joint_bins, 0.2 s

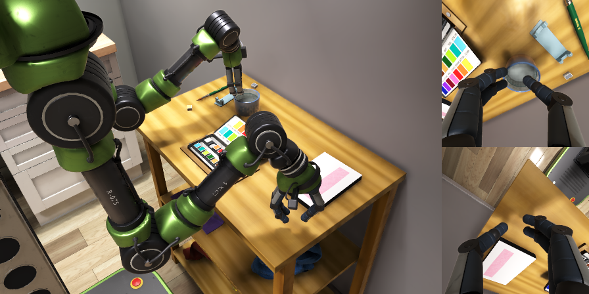R joints 19 0 133 -19 -97 -158, 424 -378 62, 0 0 -100, -65 76 0, 25, tips 0 -21 145, 12 21 147, -12 20 147. L joints -19 29 98 -32 -99 -128, 636 79 96, 8 -9 -99, 73 68 -1, 25, tips 0 21 146, 12 -21 147, -12 -20 147. Torso joints 563. Base. Camera -32 -770 771, 43 63 -65, 79 -61 -6

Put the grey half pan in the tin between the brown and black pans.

128 128 128 128 128 128 50 128 128 128 128 128 128 128 128 128 136 142 103 121 132 151 50 128 128 128 128 128 128 128 128 128 128 128 128 128
